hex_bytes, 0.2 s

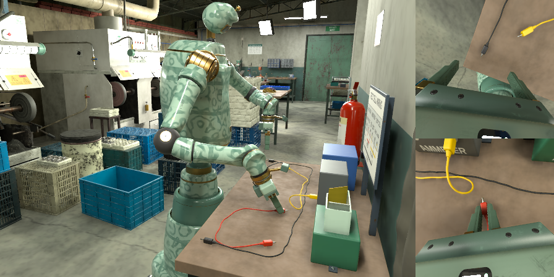R 249 494 1025, 49 87 1, 0 1 -100, 13. L 304 413 1595, 0 100 0, -16 0 -99, 110. Base. Camera 510, 0 23 97, 100 0 0

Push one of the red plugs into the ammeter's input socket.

8637EB7877F87FC81CFF9800800800800800800000800800800
